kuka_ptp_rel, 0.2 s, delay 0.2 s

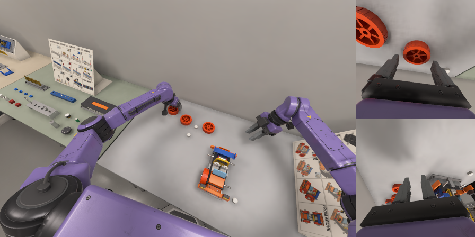R joints 62 42 120 76 56 112 59, 557 -213 953, -16 39 -91, -92 -38 0, 30. L joints 58 35 117 72 -106 -78 48, 678 229 893, 42 -5 -91, 13 99 0, 85. Torso joints 813. Base. Camera 122 23 1522, 59 19 -79, 30 -95 0

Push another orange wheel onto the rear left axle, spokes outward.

R: PTP_REL {A1 -0.04, A2 -0.05, A3 -0.01, A4 -0.10, A5 0.00, A6 -0.06, A7 -0.04}
L: PTP_REL {A1 -1.09, A2 -0.82, A3 1.63, A4 -0.79, A5 -1.00, A6 -0.24, A7 -0.72}
